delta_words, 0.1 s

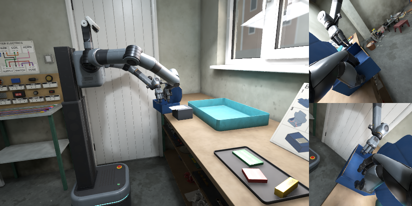R 83 285 1266, 1 100 1, -22 0 97, 28, tips 17 27 122, 26 71 124, 6 72 124, -13 40 65. L 21 348 1475, 6 98 -20, -22 21 95, 7, tips 17 -35 122, 25 -59 124, 6 -59 123, -14 -43 57. Base. Camera 1192, -1 23 97, 100 6 0

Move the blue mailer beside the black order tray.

R right 11 down 11 away 3 tipaway 1 ccw 3 close 1t500501500i500498500m500498500r500500501 L left 2 down 13 away 2 tipleft 2 close 7t500493498i500502500m500500500r500501502 B500500500
